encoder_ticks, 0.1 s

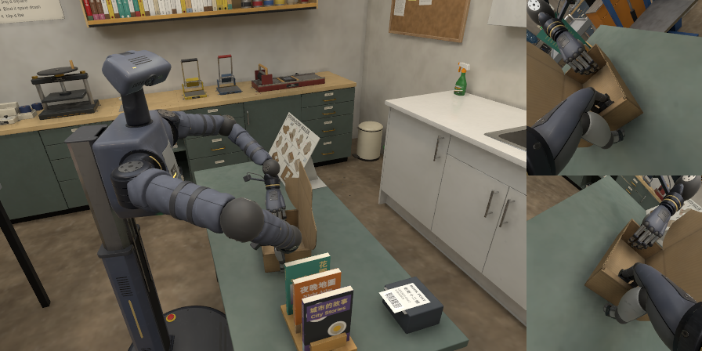R joints 91 39 -134 98 -44 23 105, 448 -131 832, 0 0 -100, -2 100 0, 30, tips 15 24 124, 21 70 125, 4 70 125, -12 70 121, -28 72 109. L joints 67 46 -98 98 99 -42 -51, 446 114 834, 0 2 -100, 3 100 2, 30, tips 15 -24 124, 21 -69 125, 4 -70 125, -13 -70 122, -27 -72 109. Torso joints 747. Base. Camera 348 -1027 1664, 6 88 -47, 99 -10 -6
3087,2492,525,3161,1545,2304,3247,30,15,24,124,21,70,125,4,70,125,-12,70,121,-28,72,109,2808,2566,938,3166,3171,1568,1464,30,15,-24,124,21,-69,125,4,-70,125,-13,-70,122,-27,-72,109,747,0,0,2048

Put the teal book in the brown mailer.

3147,2529,553,3219,1470,2352,3351,35,15,21,124,21,72,125,4,72,125,-12,73,121,-27,75,109,2875,2604,941,3233,3182,1539,1520,36,15,-21,124,21,-72,125,4,-72,125,-12,-73,122,-28,-75,109,748,0,0,2048
